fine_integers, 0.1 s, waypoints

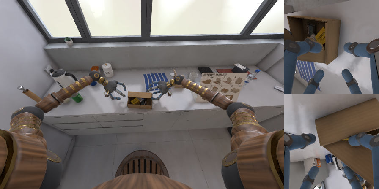R 709 -91 102, 5 77 -64, -40 60 70, 101, tips 0 -61 179, 59 5 179, -1 59 179, -61 0 179. L 677 192 119, 1 -61 -79, -69 57 -45, 76, tips 0 50 178, 46 3 178, -5 -45 177, -50 0 179. Base. Head 0 52. Camera 112 2 828, 62 0 -79, 0 -100 0
70949,-9076,10165,-5106,26117,12167,10054,0,-6070,17887,5927,512,17859,-98,5945,17906,-6097,7,17903,67691,19210,11906,10352,-25730,8794,7571,0,5017,17845,4593,282,17780,-526,-4514,17748,-4987,12,17896,0,0,0,-5,9004

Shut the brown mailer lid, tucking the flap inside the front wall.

70822,-9131,9498,-5292,26031,11936,9644,0,-6095,17890,6630,-848,17957,774,5516,17881,-6050,7,17908,67263,19478,14519,10388,-26333,7931,7994,0,4942,17872,4852,25,17910,-86,-4964,17905,-4976,11,17901,-22,21,-6,-10,9004
